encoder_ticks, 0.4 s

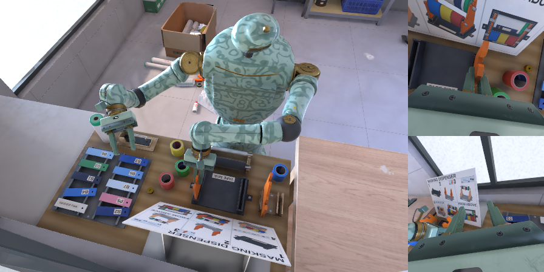R joints 55 51 2 109 -128 82 -21, 618 -340 266, 83 48 -30, 46 -88 -13, 50. L joints 112 -6 -92 74 -142 102 50, 594 -99 85, 45 0 -89, 0 -100 0, 8. Torso joints 193. Base. Camera 967 43 956, -55 -16 -82, -24 97 -3
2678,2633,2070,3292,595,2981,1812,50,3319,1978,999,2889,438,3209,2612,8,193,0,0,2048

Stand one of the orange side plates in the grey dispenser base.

2677,2633,2070,3292,595,2981,1812,50,3319,1976,1000,2882,443,3211,2606,26,194,0,0,2048
